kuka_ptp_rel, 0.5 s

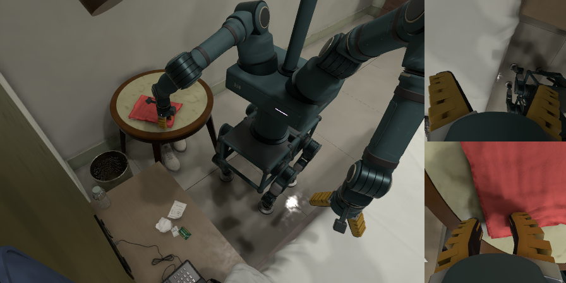R joints -5 95 -62 108 -67 -46 132, 369 -391 520, 0 0 -100, -90 -44 0, 42. L joints 19 29 -19 115 -17 27 -20, 420 430 781, 0 0 -100, 0 -100 0, 87. Torso joints 9. Camera 877 382 1455, -47 -43 -77, -69 72 2

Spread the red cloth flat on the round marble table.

R: PTP_REL {A1 0.52, A2 0.29, A3 0.23, A4 -0.32, A5 0.20, A6 0.20, A7 -0.28}
R: GRIP(15.2)
